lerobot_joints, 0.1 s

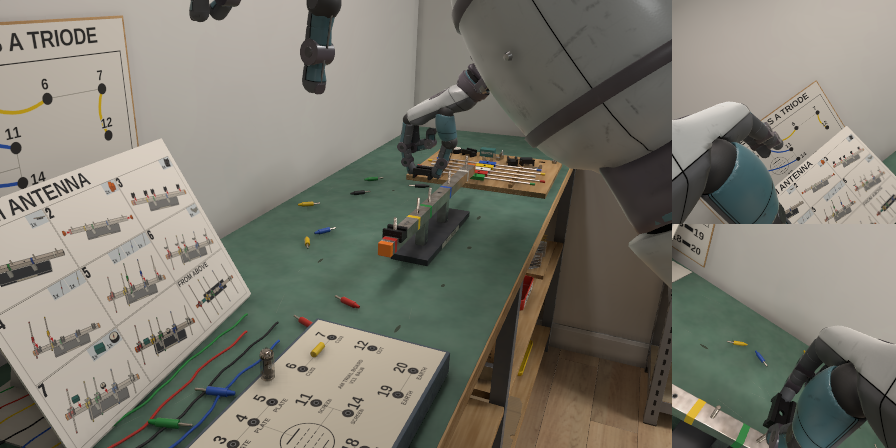R joints 102 42 -97 121 40 -78 87, 656 -55 164, 4 1 -100, 100 0 4, 16, tips 22 33 153, 24 83 154, 9 56 79. L joints 34 58 28 114 69 -78 1, 625 548 452, 41 -7 -91, -89 16 -42, 119, tips 21 14 152, 30 -130 154, 6 -130 154. Torso joints 508. Base. Camera 286 1056 498, 42 -83 -37, -89 -45 0
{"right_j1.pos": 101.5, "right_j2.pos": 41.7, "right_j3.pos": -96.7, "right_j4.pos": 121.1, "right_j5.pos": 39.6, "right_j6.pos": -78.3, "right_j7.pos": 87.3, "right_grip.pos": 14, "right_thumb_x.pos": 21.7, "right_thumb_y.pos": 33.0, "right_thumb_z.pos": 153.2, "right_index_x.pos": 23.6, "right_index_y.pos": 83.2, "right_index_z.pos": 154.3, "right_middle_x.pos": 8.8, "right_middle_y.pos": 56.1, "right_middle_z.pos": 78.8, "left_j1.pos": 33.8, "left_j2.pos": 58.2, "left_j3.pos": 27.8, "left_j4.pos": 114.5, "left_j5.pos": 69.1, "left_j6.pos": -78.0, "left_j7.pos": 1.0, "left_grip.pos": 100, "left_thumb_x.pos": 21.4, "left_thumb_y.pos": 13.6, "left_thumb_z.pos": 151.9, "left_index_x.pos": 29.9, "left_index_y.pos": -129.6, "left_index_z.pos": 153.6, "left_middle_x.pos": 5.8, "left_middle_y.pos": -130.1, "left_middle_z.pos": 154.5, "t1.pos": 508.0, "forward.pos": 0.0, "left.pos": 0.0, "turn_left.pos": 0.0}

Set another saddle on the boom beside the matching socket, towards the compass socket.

{"right_j1.pos": 100.6, "right_j2.pos": 36.1, "right_j3.pos": -96.7, "right_j4.pos": 120.3, "right_j5.pos": 38.6, "right_j6.pos": -81.8, "right_j7.pos": 90.7, "right_grip.pos": 1, "right_thumb_x.pos": 24.4, "right_thumb_y.pos": 53.9, "right_thumb_z.pos": 147.9, "right_index_x.pos": 26.2, "right_index_y.pos": 63.9, "right_index_z.pos": 148.7, "right_middle_x.pos": 8.9, "right_middle_y.pos": 56.2, "right_middle_z.pos": 78.9, "left_j1.pos": 33.8, "left_j2.pos": 58.1, "left_j3.pos": 27.9, "left_j4.pos": 114.5, "left_j5.pos": 69.2, "left_j6.pos": -78.0, "left_j7.pos": 1.0, "left_grip.pos": 100, "left_thumb_x.pos": 21.4, "left_thumb_y.pos": 13.5, "left_thumb_z.pos": 151.9, "left_index_x.pos": 29.9, "left_index_y.pos": -129.6, "left_index_z.pos": 153.6, "left_middle_x.pos": 5.8, "left_middle_y.pos": -130.1, "left_middle_z.pos": 154.5, "t1.pos": 507.8, "forward.pos": 0.0, "left.pos": 0.0, "turn_left.pos": 0.0}
